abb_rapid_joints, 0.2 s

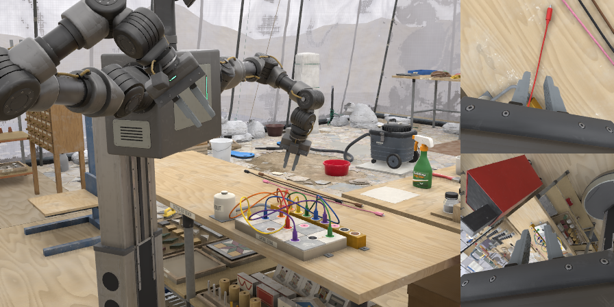R joints 146 85 -96 138 -79 36 34, 358 -361 502, 37 47 -80, -70 -42 -57, 24. L joints 49 93 -77 109 -83 -11 26, 193 639 157, -31 16 -94, 94 17 -28, 24. Torso joints 910. Base. Camera 882 -1325 659, -42 88 -21, 90 43 -2
T_ROB_R: MoveAbsJ [146.0,85.2,-96.3,137.7,-79.3,35.7,33.6], vmax, fine, tool0;
T_ROB_R: g_MoveTo 24.1;
T_ROB_L: MoveAbsJ [48.6,93.3,-76.8,108.7,-82.6,-10.8,25.6], vmax, fine, tool0;
T_ROB_L: g_MoveTo 24.1;
Set_torso [910.5];
Set_base [0.0,0.0,0.0];

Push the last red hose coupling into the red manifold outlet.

T_ROB_L: MoveAbsJ [46.6,91.7,-78.1,109.8,-83.1,-19.4,31.9], vmax, fine, tool0;
